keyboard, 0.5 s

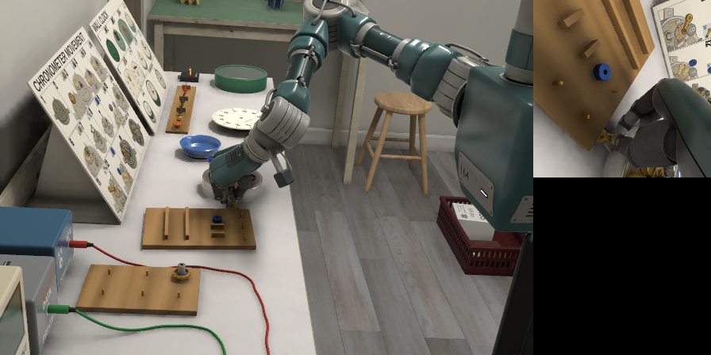R -21 602 1166, 8 86 50, -97 18 -14, 0, tips 15 47 122, 17 55 124, 6 44 68, -10 40 60, -21 40 55. Camera 623, 3 43 90, 100 -8 0

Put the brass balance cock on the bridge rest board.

> a1 r12 s4 thumb -2 -6 2 index -2 8 3 middle 0 0 -1 ring 0 0 -1 little 0 0 -2
